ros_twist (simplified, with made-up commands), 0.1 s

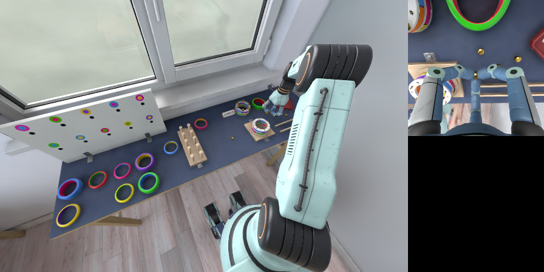R 413 -404 47, 0 1 -100, -53 -85 -1, 7, tips 0 -12 131, 10 5 132, -10 5 132. Base. Camera 44 182 640, 51 -22 -83, -39 -92 0

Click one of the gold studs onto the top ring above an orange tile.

twist: {linear: {x: -0.093, y: 0.083, z: 0.106}, angular: {x: 0.00, y: 0.00, z: -0.26}}
gripper: {position: 0.000}
thumb: {thumb_x: 0.000, thumb_y: 0.000, thumb_z: 0.000}
index: {index_x: 0.000, index_y: 0.000, index_z: 0.000}
middle: {middle_x: 0.000, middle_y: 0.000, middle_z: 0.000}
cmd_vel: {linear: {x: 0.000, y: 0.000}, angular: {z: 0.00}}
